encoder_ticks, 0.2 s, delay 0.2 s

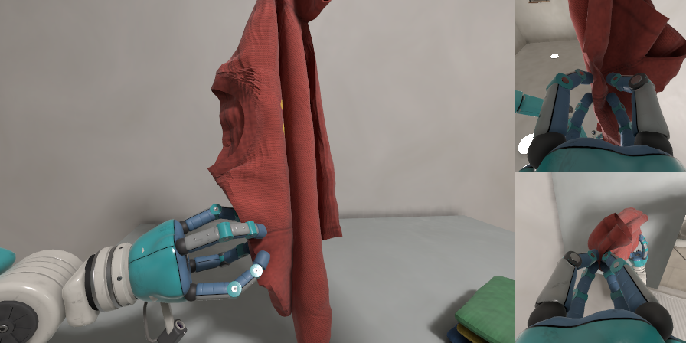R joints 131 36 -80 74 -74 103 110, 462 -57 513, 39 -15 -91, -63 67 -38, 2, tips 0 -9 124, 6 0 127, 0 6 125, -9 0 124. L joints 60 46 -88 105 66 29 -46, 429 -14 198, 24 -96 13, 71 8 -70, 29, tips 0 20 123, 21 0 123, 0 -22 123, -22 0 123. Torso joints 463. Base. Head -3 8. Camera 169 -5 316, 99 -5 -14, -5 -100 0
3542,2454,1139,2895,1204,3218,3305,2,0,-9,124,6,0,127,0,6,125,-9,0,124,2736,2573,1051,3248,2798,2380,1519,29,0,20,123,21,0,123,0,-22,123,-22,0,123,463,0,0,2048,2013,2140

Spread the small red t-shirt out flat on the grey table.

3542,2453,1139,2895,1205,3218,3306,0,0,21,101,-38,0,84,0,-33,85,30,0,87,2736,2574,1051,3249,2798,2381,1519,14,0,12,123,12,0,124,0,-14,123,-14,0,123,463,0,0,2048,2014,2139
